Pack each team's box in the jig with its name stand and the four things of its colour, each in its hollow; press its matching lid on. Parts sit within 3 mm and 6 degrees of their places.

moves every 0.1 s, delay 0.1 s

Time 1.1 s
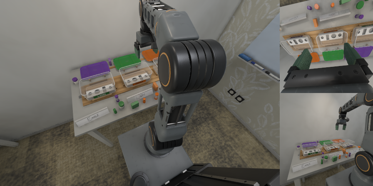C555 R512591373500600500409500458094e526540290 E475555

hold
B495500496
B482500486
B466501474
B457501466
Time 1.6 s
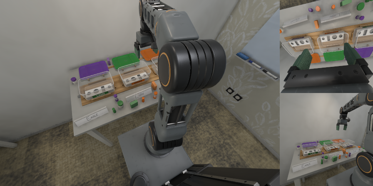C555 R512591373500600500409500458094e526540289 E475555

R502499499 B459501468
B471501478
R499501501 B489500488
B506500486
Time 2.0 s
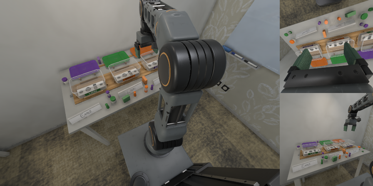C555 R512591374500600500409500458094e525540290 E475555

B519500470
B527499450
R501500501 B530499442
R501500501 B527499446
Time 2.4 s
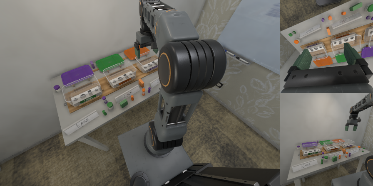C555 R512591373500600500409500458094e526540289 E475555

B520499461
B510500480
R500499499
R499499498
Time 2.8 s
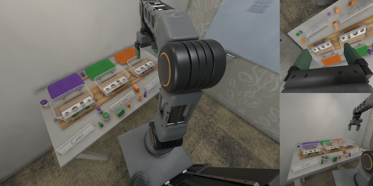C555 R512591374500600500409500458094e526540290 E475555

hold
hold
hold
R500500500
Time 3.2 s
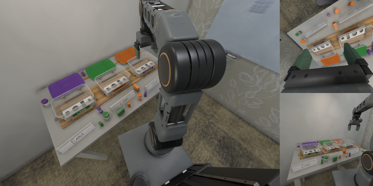C555 R512591373500600500409500458094e526540290 E475555

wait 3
E507499
E528496
E557492
E580489
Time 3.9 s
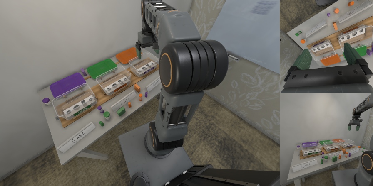C555 R520591373500600500407500463094e529540288 E478555

E583488
E563491
hold
hold
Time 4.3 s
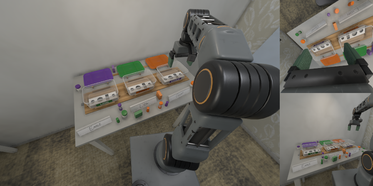C552 R562592360500600500400500493094e545541277 E496552

hold
hold
hold
hold
R493507498500505500500
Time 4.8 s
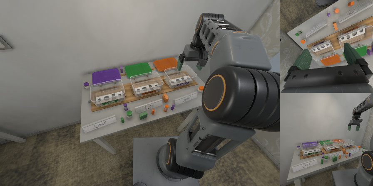C552 R566592358500600500400500496094e547541276 E498552

R484515496500510500460
R475522493500514500460
R471526492500517500460
R470528491500518500500
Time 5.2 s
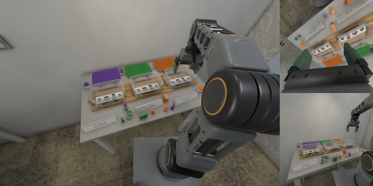C552 R559599356500600500401500512089e545540272 E498552

R469529491500519500460
R469529491500519501463
R469529491500519501500
R469529492500519500500
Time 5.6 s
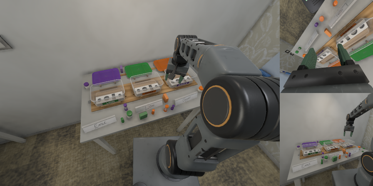C552 R546611353500600500408500538053e544540270 E498552

R469529492500519500500
R469529491500519501500
R469528491500519501500
R469528491500519500500
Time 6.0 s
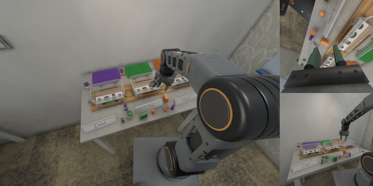C552 R533623349500600500421500562038e542540272 E498552

R469529491500519500500
R469529491500519501500
R469528492500519501500
R469528492500519500500
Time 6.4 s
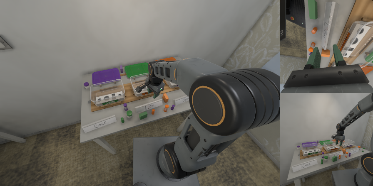C552 R518637345500600500444500583038e539541276 E498552

R470527492500518500500
R475523493500515501500
R482517495500511501500
R491509497500506500500
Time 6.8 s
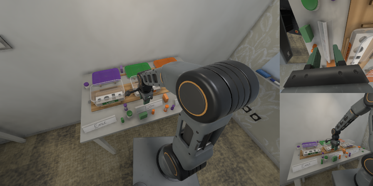C552 R509646342500600500462500592038e535543282 E498552

hold
hold
hold
R509504504
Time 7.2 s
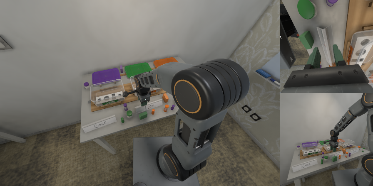C552 R507647342500600500465501594038e534543282 E498552

R518508507
R523512508
R521512508
R518515507
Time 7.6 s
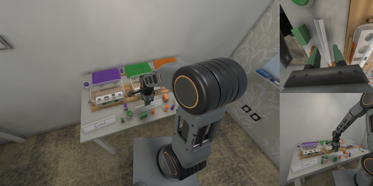C552 R515651345500600499465501594038e535544286 E498552

R515517506
R509518503
R503516501501500500486
R500511500
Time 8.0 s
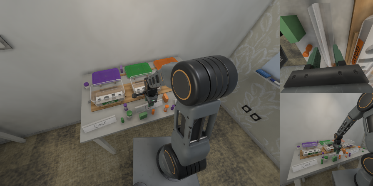C552 R519659346500600500465500594038e535546291 E498552

R499507500
hold
R500501500
hold
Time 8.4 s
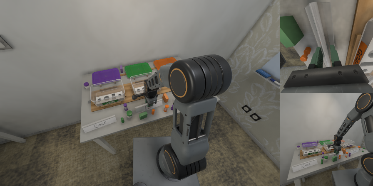C552 R519660346500600500465500594024e535546292 E498552

R500500500500500500494
hold
R500500500500500500495
hold
hold
